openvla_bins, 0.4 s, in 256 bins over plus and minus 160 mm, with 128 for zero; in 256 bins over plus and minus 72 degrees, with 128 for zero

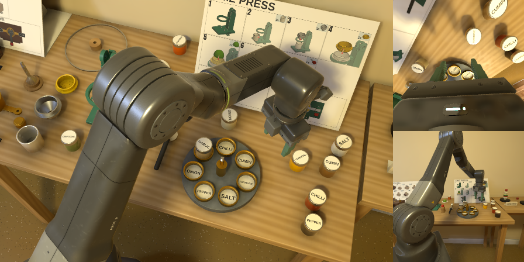R 194 22 967, -1 50 87, 50 75 -43, 60. Base. Camera 957, 0 -50 -87

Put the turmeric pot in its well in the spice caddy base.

175 146 141 128 128 128 139 128 128 128
